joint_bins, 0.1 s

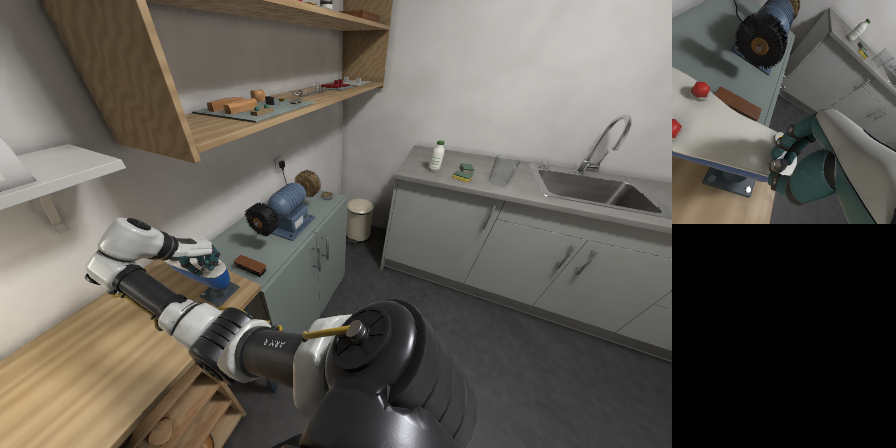R joints 49 4 60 -37 -111 86, 558 -371 1026, 0 -1 -100, -20 -98 1, 15, tips 16 31 125, 25 61 126, 6 61 125, -10 42 56, -22 42 51. Torso joints 417. Base. Camera 31 -84 1535, 31 -74 -60, -92 -39 1

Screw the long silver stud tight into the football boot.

117 131 150 140 141 92 63 128 128 128 127 129 127 128 129 128 128 128 131 128 127 131 128 128 128 128
